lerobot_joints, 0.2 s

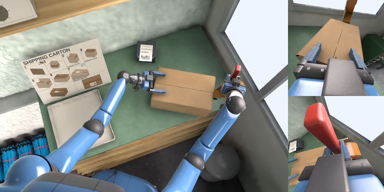R joints 18 42 90 18 -80 -14, 764 -372 314, 82 5 -57, 4 -100 -3, 28. L joints -7 40 51 70 -67 -81, 718 -59 146, 29 -91 -31, -95 -30 0, 94. Torso joints 617. Base. Camera 134 -137 1416, 35 12 -93, 31 -95 0
{"right_j1.pos": 18.4, "right_j2.pos": 41.9, "right_j3.pos": 90.4, "right_j4.pos": 18.1, "right_j5.pos": -79.6, "right_j6.pos": -14.4, "right_grip.pos": 30, "left_j1.pos": -7.1, "left_j2.pos": 40.0, "left_j3.pos": 50.8, "left_j4.pos": 70.0, "left_j5.pos": -66.9, "left_j6.pos": -80.8, "left_grip.pos": 99, "t1.pos": 616.5, "forward.pos": 0.0, "left.pos": 0.0, "turn_left.pos": 0.0}

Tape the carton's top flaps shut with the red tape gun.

{"right_j1.pos": 14.9, "right_j2.pos": 41.0, "right_j3.pos": 93.3, "right_j4.pos": 13.3, "right_j5.pos": -80.4, "right_j6.pos": -14.7, "right_grip.pos": 0, "left_j1.pos": -7.1, "left_j2.pos": 40.5, "left_j3.pos": 49.0, "left_j4.pos": 69.2, "left_j5.pos": -66.7, "left_j6.pos": -81.1, "left_grip.pos": 99, "t1.pos": 616.0, "forward.pos": 0.0, "left.pos": -0.1, "turn_left.pos": 0.0}
